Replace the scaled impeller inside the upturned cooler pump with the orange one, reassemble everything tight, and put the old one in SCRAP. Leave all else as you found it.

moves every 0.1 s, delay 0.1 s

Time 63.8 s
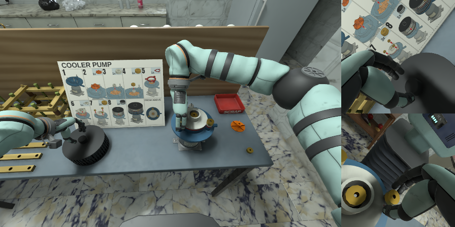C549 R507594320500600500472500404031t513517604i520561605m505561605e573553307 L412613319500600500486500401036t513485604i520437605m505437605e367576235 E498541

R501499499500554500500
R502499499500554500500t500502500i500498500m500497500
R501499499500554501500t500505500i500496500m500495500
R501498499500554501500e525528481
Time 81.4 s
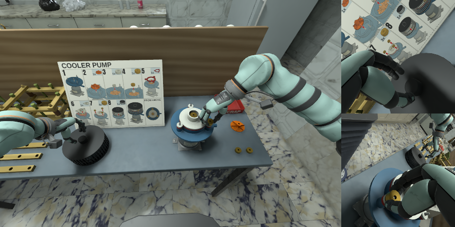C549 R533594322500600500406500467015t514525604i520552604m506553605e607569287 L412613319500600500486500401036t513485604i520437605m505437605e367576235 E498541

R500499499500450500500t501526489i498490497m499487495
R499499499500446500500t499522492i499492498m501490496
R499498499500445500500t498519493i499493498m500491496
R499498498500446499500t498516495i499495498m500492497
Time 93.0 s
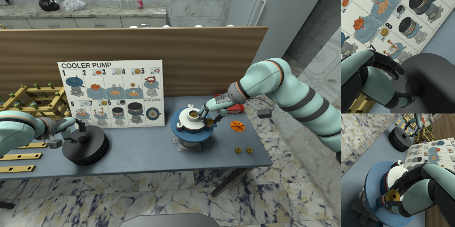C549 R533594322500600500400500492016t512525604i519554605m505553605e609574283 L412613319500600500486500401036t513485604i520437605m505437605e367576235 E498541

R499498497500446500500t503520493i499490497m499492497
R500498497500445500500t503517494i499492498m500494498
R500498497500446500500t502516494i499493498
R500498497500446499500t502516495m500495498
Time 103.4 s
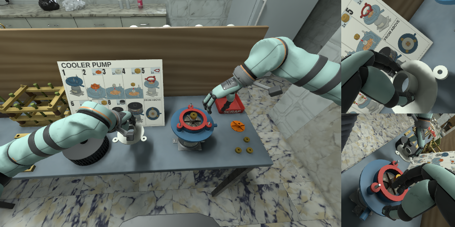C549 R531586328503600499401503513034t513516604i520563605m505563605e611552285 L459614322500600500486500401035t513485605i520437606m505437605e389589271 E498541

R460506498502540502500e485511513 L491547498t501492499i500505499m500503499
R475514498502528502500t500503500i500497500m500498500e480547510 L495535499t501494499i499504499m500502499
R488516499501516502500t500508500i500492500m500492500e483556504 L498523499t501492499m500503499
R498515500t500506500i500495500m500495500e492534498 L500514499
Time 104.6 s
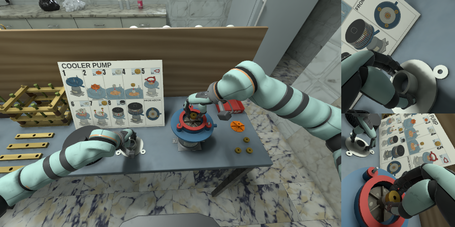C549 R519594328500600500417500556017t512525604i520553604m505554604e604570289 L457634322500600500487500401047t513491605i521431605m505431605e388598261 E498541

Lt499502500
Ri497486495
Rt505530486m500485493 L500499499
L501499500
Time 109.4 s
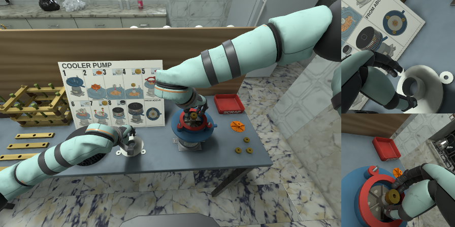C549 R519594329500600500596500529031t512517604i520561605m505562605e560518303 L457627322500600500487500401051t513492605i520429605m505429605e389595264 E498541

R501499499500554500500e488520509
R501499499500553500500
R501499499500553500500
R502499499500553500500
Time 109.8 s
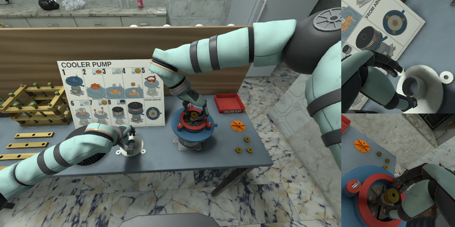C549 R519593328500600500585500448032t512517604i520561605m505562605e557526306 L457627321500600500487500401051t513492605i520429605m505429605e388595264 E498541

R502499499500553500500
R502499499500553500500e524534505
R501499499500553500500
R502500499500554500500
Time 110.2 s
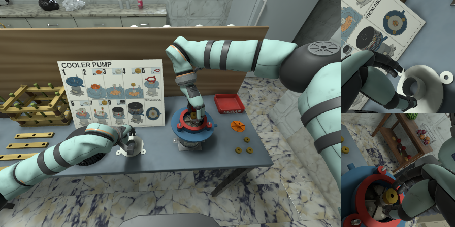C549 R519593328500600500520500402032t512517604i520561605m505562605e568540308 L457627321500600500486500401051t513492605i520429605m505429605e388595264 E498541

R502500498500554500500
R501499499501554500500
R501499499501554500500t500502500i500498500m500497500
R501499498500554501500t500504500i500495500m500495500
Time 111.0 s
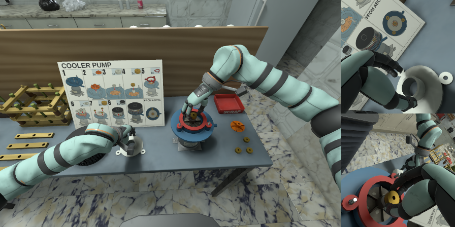C549 R519593328500600500404500471021t512521604i520555605m505555606e597565295 L457627321500600500486500401051t513492605i520429605m505429605e388595264 E498541

R499499498500505500500t501511498i499495499m500495498
Rt503525491i498489496m499489494
Rt504531487i497487495m499487493
R499499499500498500500t504531486i498487494m499487493
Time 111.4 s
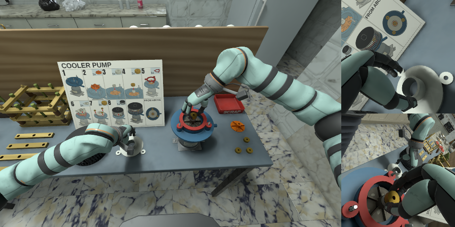C549 R519594328500600500403500476017t512523604i520552605m505553604e598566294 L457627321500600500487500401051t513492605i520429605m505429605e388595264 E498541

R499498499500488500500t504534484i498484494m499484493
R499498499500476500500i498483494
R498499499501462500500t502530487i497485495m501485494
R498499499501451500500t501526490i497488496m502488495
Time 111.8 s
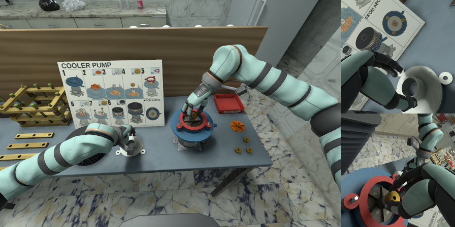C549 R519594328500600500417500444015t514524604i521551605m503552605e592561299 L457627322500600500487500401051t513492605i520429605m505429605e388595264 E498541

R498499499500446500500t500522492i498491497m502490496
R498499499500445499500t499517495i499494498m500493497
R498499499501445499500t498513497i499496499m500495498
R498499499501446500500t498509498i499497499m500497499
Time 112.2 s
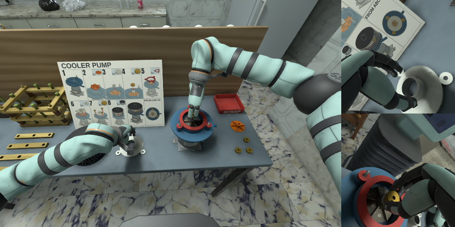C549 R519594328500600500485500401017t514523604i520552605m505552605e575546306 L457627321500600500487500401051t513492605i520429605m505429605e388595264 E498541

R498499498500445500500t498508498i499498499m500498499
R499499498500445499500t498507498
R500498499501445499500t498509498i499495499
R500498499501445499500t499513496i499491497m500495498
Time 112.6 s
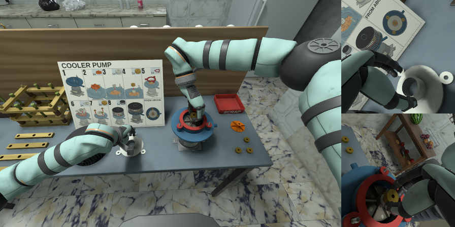C549 R519594328499600500563501422017t512524604i520555605m505552605e561531307 L457627321500600500487500401051t513492605i520429605m505429605e388595264 E498541

R500498499500445499500t501520493i498487496m499491497
R501498500500445500500t501520493i498486495m499490496e495480494
R500498500500446500500
R500498500501445500500t502518493
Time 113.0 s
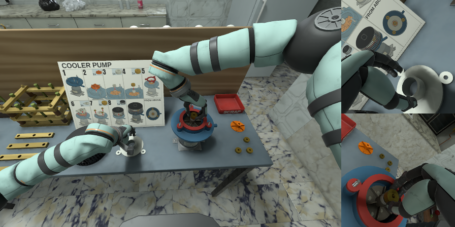C549 R519594328500600500600500494015t511526604i521554605m505552605e557521304 L457627322500600500486500401051t513492605i520429605m505429605e388595264 E498541

R500498500501445500500t502517494i497487496
R499498499500445500500t503515495i498489497m500492497
R499498499500445500500t504514496i498489497e529492493
R499498499500445500500t504513496i498490497m500493497
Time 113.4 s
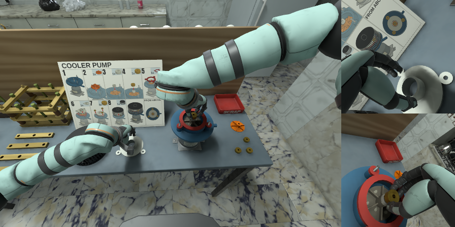C549 R519594329500600500572500569015t510525604i521554605m505552605e567515301 L457627322500600500486500401051t513492605i520429605m505429605e388595264 E498541

R498498499500445500500t504512497i498491498
R498498499500445500500t503511497i498492498m501494498
R498498499500445500500t503510497i499491497
R498498498500447500500i499492497m501495498
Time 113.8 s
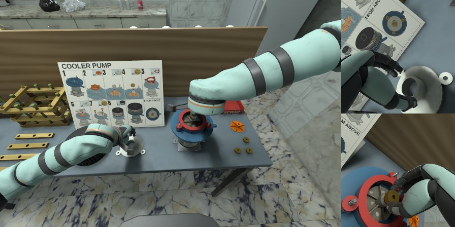C549 R519594329501600500497500600016t510524604i520554606m505553605e585516295 L457627322500600500486500401051t513492605i520429605m505429605e388595264 E498541

R498498498500456501500t504509498i499493498
R498498498500470501500t503507499i499495499m500497499
R498498497500495501500t501503500i500498500m500499500
R498498497500518500500t499500500i500501500m500501500
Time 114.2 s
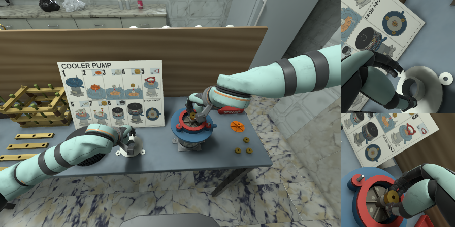C549 R519594329500600500462500592018t510523604i520554606m506553606e595518291 L457627322500600500487500401051t513492605i520429605m505429605e388595264 E498541

R498499497500536500500t500499500i500501500m500501500
R498499498500549500500t501498500i500502500m500502500
R499498499500554500500t501498500i500503500m500501500
R500499499500555499500t501495500i500506500m500505499
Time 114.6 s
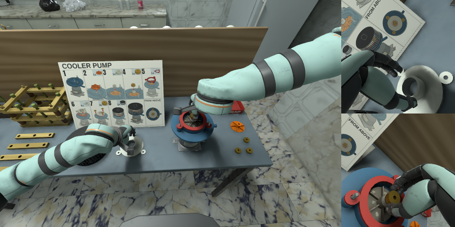C549 R519594329499600500523501597023t510522604i520556606m506557606e581516298 L457627322500600500487500401051t513492605i520429605m505429605e389595264 E498541

R501499498500555499500t502496500m500505499
R501498498501555499500
R500498499501555499500t502499500m500502500
R500499499500554500500
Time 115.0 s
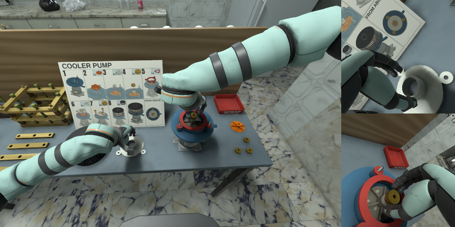C549 R519594329500600500588500548031t512518604i520561606m506562605e563517302 L457627322500600500487500401051t513492605i520429605m505429605e388595264 E498541

R501499498500554500500m500499500
R501498499500554500500
R501498499500553500500
R501499499500553500500
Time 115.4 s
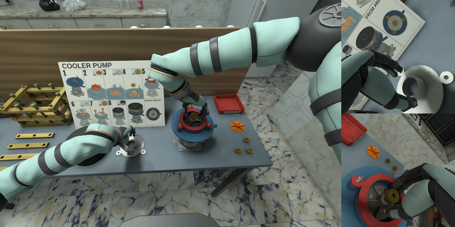C549 R519593328500600500594500467031t512518604i520561606m506561605e557524305 L457627322500600500487500401051t513492605i520429605m505429605e389595264 E498541

R501500499500553500500e509527507
R502500499500553500500
R502499499500553500500
R502498499500554500500
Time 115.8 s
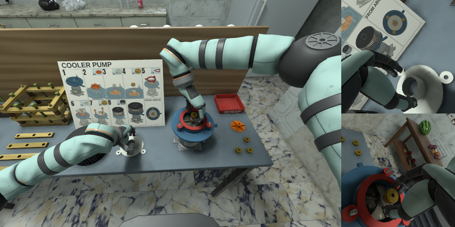C549 R519593328500600500530500405031t512518604i520561606m506561605e564536307 L457627321500600500487500401051t513492605i520429605m505429605e388595263 E498541

R502499498500554500500
R502500498500553500500t501503500i500496500m500497500e539541493
R501499499500553501500t501505500i500494500m500495500
R501499499501554501500i500494500
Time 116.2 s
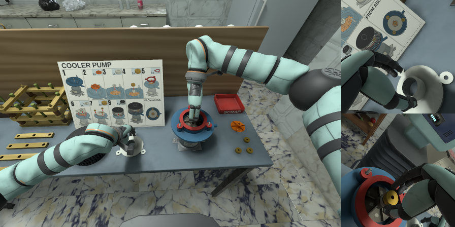C549 R519593328500600500459500409026t513520604i520558606m506559605e581553305 L457627321500600500486500401051t513492605i520429605m505429605e388595264 E498541

R501499498500554500500t500504500i500495500m500495500
R500499498500552500500t500503499i500498499m500499499
R500498499500543501500t501513497i499494498m499495498
R500498499500529501500t503525491i498488496m499490496
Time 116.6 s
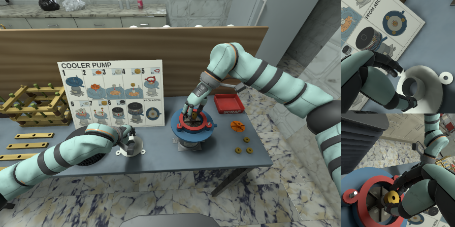C549 R519593328500600500407500462019t512523604i520554605m506555604e595565296 L457627321500600500486500401051t513492605i520429605m505429605e388595264 E498541

R499499498500504500500t505530486i497485494m499487494
R498499498500481500500t505529487
R498499498500463500500t505530486i498483493m500487494
R499498498500451499500t505530487i498483494
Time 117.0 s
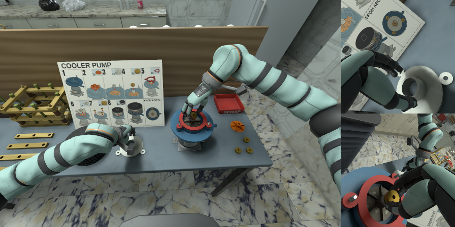C549 R519594328500600501417500444016t511525604i520553605m505553604e592562299 L457627321500600500487500401051t513492605i520429605m505429605e388595264 E498541

R499498498500446499500t505529487m500488495
R499498498500445500500t505527489i497486495m499489496
R499498498500445500500t505524491i498488496m499491497
R499498498500445499500t503520493i499489497m499493498
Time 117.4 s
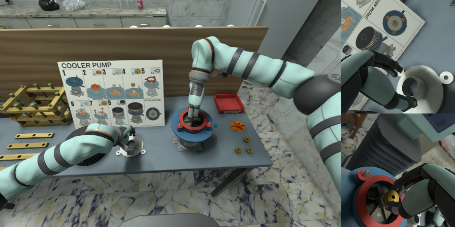C549 R519593328499600500494500400016t513524604i520553605m505552604e576547306 L457627321500600500487500401051t513492605i520429605m505429605e388595264 E498541

R499498498501444499500t502518494i499491497m500495498
R500498498501445500500t501515495i499492497m500496498
R500498498500445499500t500512497i498492498m500497499
R500498499500445499500t499511497m500497499
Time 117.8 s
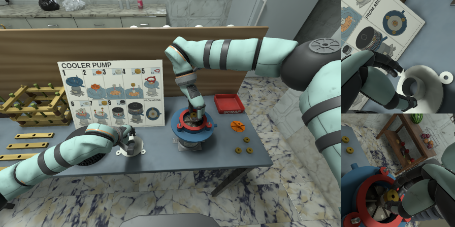C549 R519593328499600500562501422017t514524604i520554605m505552604e561531307 L457627321500600500487500401051t513492605i520429605m505429605e388595264 E498541

R500498499500445499500t500516495i498489496m500495498e486477494
R500499499501445499500t499516495i498487496m500494498
R500499499500445500500m500493497
R500498499500445500500t500519493i498486495m500491496
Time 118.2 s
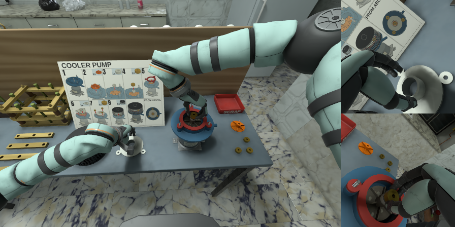C549 R519593328499600500600501494016t513525604i520555606m505553605e558521304 L457627321500600500486500401051t513492605i520429605m505429605e388595264 E498541

R500498499500445499500i498485495
R500498499500445499500i498486495
R499498499500445500500e529492493
R499498499500445500500
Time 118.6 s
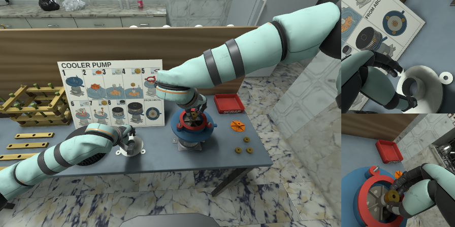C549 R519593328500600500572500569016t510526603i521554605m506555605e567515301 L457627322500600500486500401051t513492605i520429605m505429605e388595264 E498541

R500498499500445500500t505517494i497487496
R499498499500446500500
R499498499500446500500
R499498499500448500500i498489496
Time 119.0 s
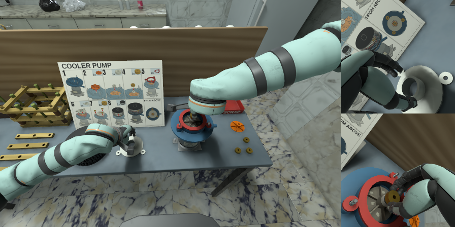C549 R519593329500600500496500600016t509525604i520553605m506554604e586516295 L457627322500600500486500401051t513492605i520429605m505429605e388595264 E498541

R499498499501457500500t506517495m499491497
R499498498501470500500t506517495m499492497
R498498498500484500500 L499499499
hold
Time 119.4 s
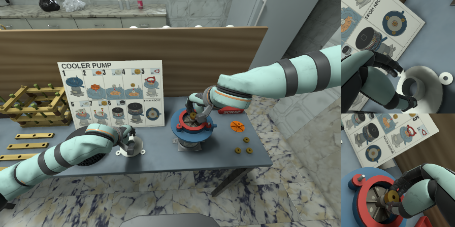C549 R519593329500600501450499587016t511524604i520553605m505553604e596519290 L457627322500600500487500401051t513492605i520429605m505429605e388595264 E498541

Rt504516495i498490497m500494498
hold
R499498498500503500500t503512497i499493498m500496498
R499498498500512500500t501504499i500497499m500498499
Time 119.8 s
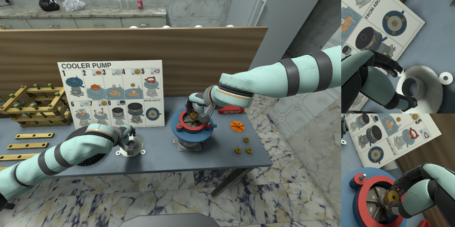C549 R519593328500600501451499587017t511524604i520554605m505553605e596519290 L457627322500600500487500401051t513492605i520429605m505429605e388595264 E498541

R498499498499524500500t500499500i501500500m500500499
R498499498499539500500t500498500i500501500m500501500
R499499498500550500500t501498500i500502500m500501500
R499499499501554500500t501498500i499503500m500501500
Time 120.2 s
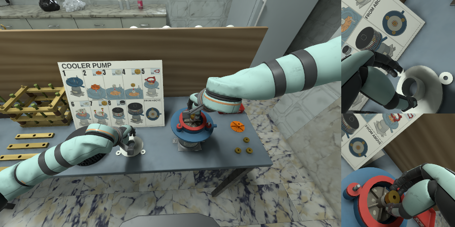C549 R519593328500600499502501600021t511522604i520555606m505556605e585517296 L457627322500600500487500401051t513492605i520429605m505429605e388595264 E498541

R500498499501556500500t501495500i500506500m500504500
R501498499500556499500t501496500i500505500m500505500
R501499498500556499500t501497500
R500498498501556499500t501499500m500502500
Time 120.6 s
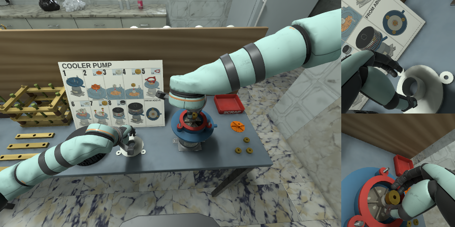C549 R519594329499600499576501566030t512518604i520561606m505561605e567516302 L457627322500600500487500401051t513492605i520429605m505429605e389595264 E498541

R500498499501555499500
R501499499500554500500
R501499498500554500500
R501499498500554500500
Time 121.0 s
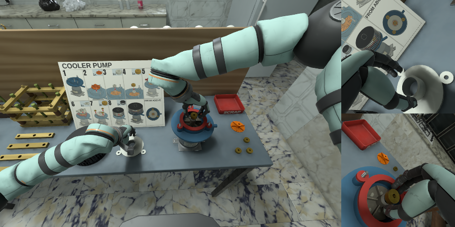C549 R519593328500600500599500487031t512518604i520561606m505562605e558522305 L457627322500600500487500401051t513492605i520429605m505429605e389595264 E498541

R501499499500554500500
R501499499500553500500m501500500e509527507
R502499499500553500500
R502499499500553500500
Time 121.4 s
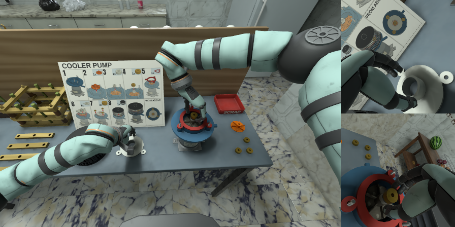C549 R519593328500600500557500418031t512518604i520561606m505561605e562533307 L457627321500600500487500401051t513492605i520429605m505429605e389595264 E498541

R502499499500553500500
R502499499500554500500
R501499498500554500500e537542494
R501499498500554500500
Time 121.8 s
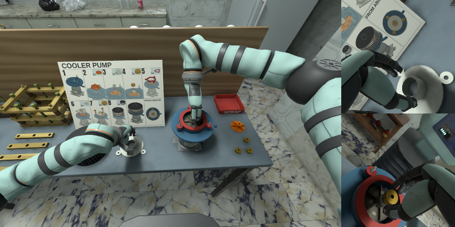C549 R519593328500600500478500402031t512518604i520561606m506561605e577549306 L457627321500600500486500401051t513492605i520429605m505429605e388595264 E498541

R501499499500554500500
R501499499500554500500
R500499499500554501500t501502500i500496500m500497500
R500499498500554501500t501504500i500494500m500495500
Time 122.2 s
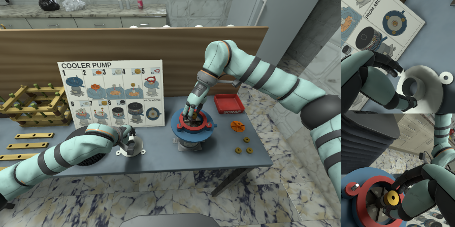C549 R519593328500600500408500460029t512518604i520559606m506560605e593564298 L457627321500600500486500401051t513492605i520429605m505429605e388595264 E498541

R500499498500554500500i500494500e524526478
R500499499500554500500t500504500i500495500m500495500
R500498499500552501500t500503500m500495500
R499498498500542501500t500503500i500499500
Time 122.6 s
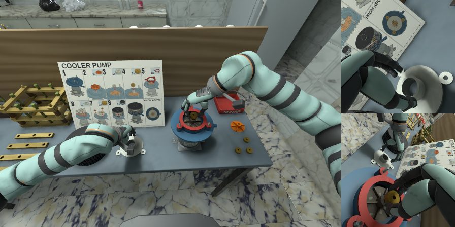C549 R519593329501600500405500530021t513522604i521554606m506556605e602573290 L457627322500600500486500401051t513492605i520429605m505429605e388595264 E498541

R499498499500529501500t501500500i499498499m500499499
R499499499500505500500t502510498i499493498m499496498
R500499498500481500500t503520493i498489496m499492496
R500499499499463500500i499490497
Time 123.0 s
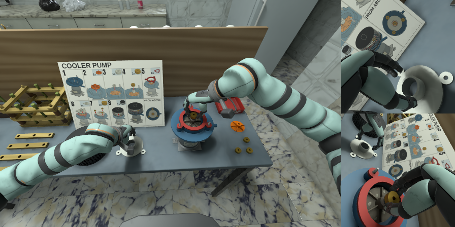C549 R519593328500600500405500532017t513524604i520552605m505554605e602573289 L457627322500600500487500401051t513492605i520429605m505429605e388595264 E498541

R500499499499451500500m500492497
R500498499500446500500t501520493i498489497m500491497
R499498499500446500500t501523492i498488496m500490496
R499498499500446500500t501524491
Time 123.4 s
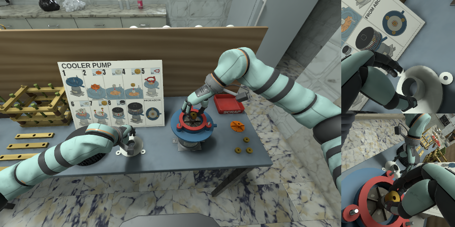C549 R519593328500600500407500463016t514524604i520551605m506553604e595565296 L457627322500600500487500401051t513492605i520429605m505429605e388595264 E498541

R499498499501446500500t501523492
R498498499501446500500t501521493i497490497m499492497
R498498499500445499500t500519494i497492497m499493497
R498498499500445499500t499517495m499494498
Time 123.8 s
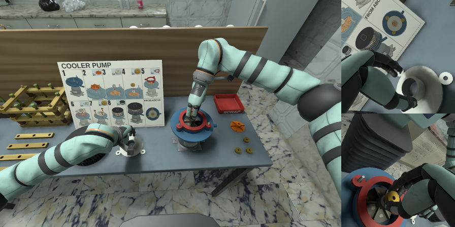C549 R519593328499600500465500406017t514523604i520552605m505553604e579551305 L457627322500600500487500401051t513492605i520429605m505429605e388595264 E498541

R498498499501446499500t499515495i499493497m500495498
R498498498501446499500t498514496m500496499
R498498498501445499500m500495498
R498498498501445499500t498519493i498490497m499493497
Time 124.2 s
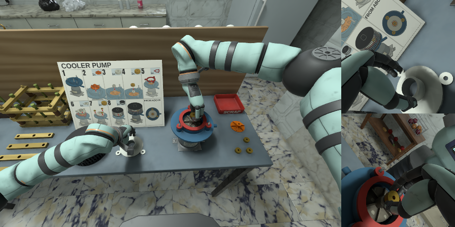C549 R519593328499600500545500411017t515523604i520553605m506554605e563535307 L457627321500600500487500401051t513492605i520429605m505429605e388595263 E498541

R498498498501445499500t499521492i498488496m499491496
R499497498501445499500t499522492i498487496e485478495
R499497497501445499500t499522491i498486495m500490495
R499498497501445500500t498522491i497486495
